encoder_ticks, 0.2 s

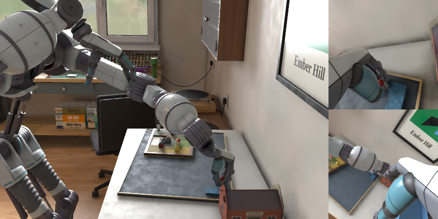R joints 95 82 -36 137 -89 87 -140, 484 -308 449, 1 1 -100, 97 25 1, 119, tips 21 -14 152, 30 130 154, 6 130 155. L joints 96 -11 -86 44 37 -91 104, 875 -182 41, 0 0 -100, -69 -73 0, 10, tips 21 -43 153, 34 -72 155, 9 -74 154. Torso joints 480. Camera 820 -1334 716, -14 94 -32, 99 15 1
3127,2980,1637,3608,1032,3043,459,119,21,-14,152,30,130,154,6,130,155,3135,1926,1068,2550,2466,1009,3229,10,21,-43,153,34,-72,155,9,-74,154,480

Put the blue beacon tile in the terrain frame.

3127,2980,1637,3608,1032,3044,460,119,21,-14,152,30,130,154,6,130,155,3141,1932,1074,2565,2468,998,3229,0,22,-50,151,33,-68,153,9,-71,152,480
